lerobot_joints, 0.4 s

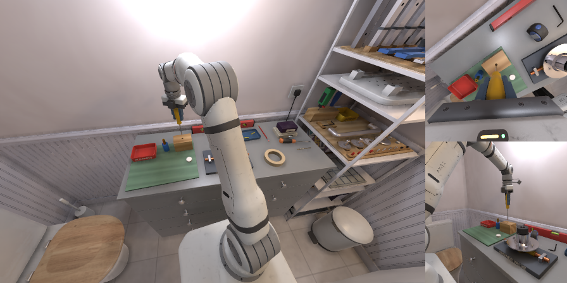R joints -12 30 78 0 72 46, 644 126 228, 0 0 -100, -56 -83 0, 27. Torso joints 510. Base. Camera 2 127 664, 68 -20 -70, -28 -96 0
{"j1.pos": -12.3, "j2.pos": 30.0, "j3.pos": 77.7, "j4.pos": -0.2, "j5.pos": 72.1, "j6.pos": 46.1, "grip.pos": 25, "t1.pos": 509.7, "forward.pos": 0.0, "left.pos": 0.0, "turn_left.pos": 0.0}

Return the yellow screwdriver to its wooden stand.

{"j1.pos": -12.3, "j2.pos": 30.4, "j3.pos": 79.1, "j4.pos": -0.2, "j5.pos": 70.4, "j6.pos": 46.1, "grip.pos": 0, "t1.pos": 509.7, "forward.pos": 0.1, "left.pos": 0.0, "turn_left.pos": 0.0}
